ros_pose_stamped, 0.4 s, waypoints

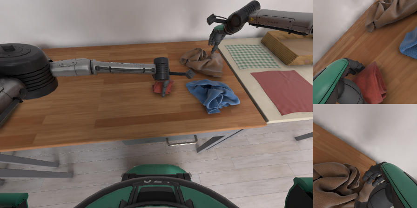R 730 -299 919, 8 -1 -100, 99 -8 9, 50, tips 15 15 125, 21 79 125, 4 79 125, -13 80 122, -28 82 110. L 538 -39 822, 2 1 -100, -100 10 -1, 96, tips 15 11 123, 21 -104 125, 4 -105 125, -13 -106 121, -28 -103 103. Base. Head 0 49. Camera 138 0 1265, 55 0 -84, 0 -100 0
right_pose: {position: {x: 0.7298, y: -0.2990, z: 0.9190}, orientation: {x: 0.733, y: 0.679, z: 0.027, w: 0.033}}
right_gripper: {position: 0.0497}
right_thumb: {thumb_x: 0.0148, thumb_y: 0.0146, thumb_z: 0.1246}
right_index: {index_x: 0.0212, index_y: 0.0793, index_z: 0.1254}
right_middle: {middle_x: 0.0041, middle_y: 0.0793, middle_z: 0.1252}
right_ring: {ring_x: -0.0128, ring_y: 0.0798, ring_z: 0.1220}
right_little: {little_x: -0.0277, little_y: 0.0815, little_z: 0.1096}
left_pose: {position: {x: 0.5382, y: -0.0389, z: 0.8215}, orientation: {x: -0.672, y: 0.740, z: -0.001, w: 0.010}}
left_gripper: {position: 0.0960}
left_thumb: {thumb_x: 0.0149, thumb_y: 0.0112, thumb_z: 0.1232}
left_index: {index_x: 0.0209, index_y: -0.1044, index_z: 0.1245}
left_middle: {middle_x: 0.0038, middle_y: -0.1048, middle_z: 0.1254}
left_ring: {ring_x: -0.0128, ring_y: -0.1058, ring_z: 0.1213}
left_little: {little_x: -0.0278, little_y: -0.1035, little_z: 0.1027}
base: {forward: 0.0000, left: 0.0000, turn_left: 0.000}
head: {pan: -0.001, tilt: 0.850}

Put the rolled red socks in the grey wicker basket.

right_gripper: {position: 0.0499}
right_thumb: {thumb_x: 0.0149, thumb_y: 0.0143, thumb_z: 0.1246}
right_index: {index_x: 0.0212, index_y: 0.0795, index_z: 0.1254}
right_ring: {ring_x: -0.0128, ring_y: 0.0800, ring_z: 0.1220}
right_little: {little_x: -0.0276, little_y: 0.0811, little_z: 0.1095}
left_pose: {position: {x: 0.5386, y: -0.0393, z: 0.8092}, orientation: {x: -0.672, y: 0.740, z: -0.001, w: 0.009}}
left_thumb: {thumb_x: 0.0149, thumb_y: 0.0103, thumb_z: 0.1231}
left_index: {index_x: 0.0208, index_y: -0.1045, index_z: 0.1251}
left_middle: {middle_x: 0.0038, middle_y: -0.1044, middle_z: 0.1254}
left_ring: {ring_x: -0.0127, ring_y: -0.1058, ring_z: 0.1212}
left_little: {little_x: -0.0277, little_y: -0.1040, little_z: 0.1025}
base: {forward: 0.0001, left: 0.0001, turn_left: 0.000}
head: {pan: -0.003, tilt: 0.848}
